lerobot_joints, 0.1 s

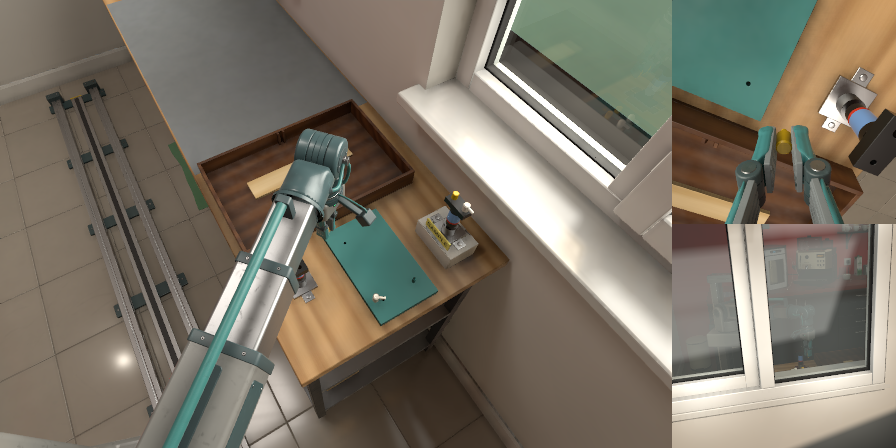R joints -59 96 94 84 0 -96 -78, 382 542 911, 1 0 -100, -69 -72 -1, 12. Torso joints 580. Base. Camera 316 92 1659, 10 52 -85, 98 -20 -1
{"j1.pos": -58.6, "j2.pos": 96.2, "j3.pos": 94.0, "j4.pos": 83.9, "j5.pos": -0.2, "j6.pos": -95.9, "j7.pos": -77.7, "grip.pos": 12, "t1.pos": 580.0, "forward.pos": 0.0, "left.pos": 0.0, "turn_left.pos": 0.0}

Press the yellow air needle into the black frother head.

{"j1.pos": -61.6, "j2.pos": 98.8, "j3.pos": 73.3, "j4.pos": 63.3, "j5.pos": -0.2, "j6.pos": -98.5, "j7.pos": -80.4, "grip.pos": 0, "t1.pos": 580.0, "forward.pos": 0.0, "left.pos": 0.0, "turn_left.pos": 0.0}
